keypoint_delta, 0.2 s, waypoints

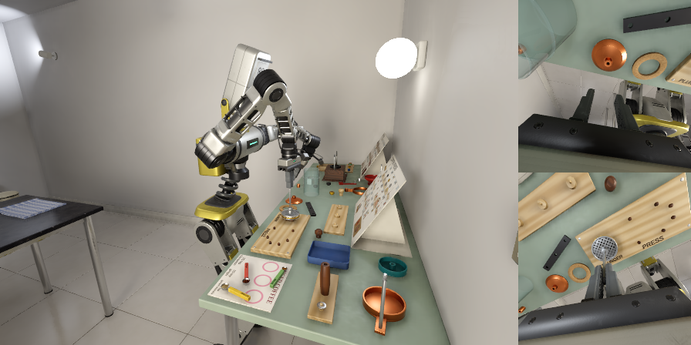R 116 337 1042, 0 100 0, -61 0 -80, 6. L 169 374 1293, -42 89 17, -38 0 -93, 37. Base. Camera 1314, -1 26 97, 100 5 0

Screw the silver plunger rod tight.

R500500500503500487497500513 L500500500 B500500500
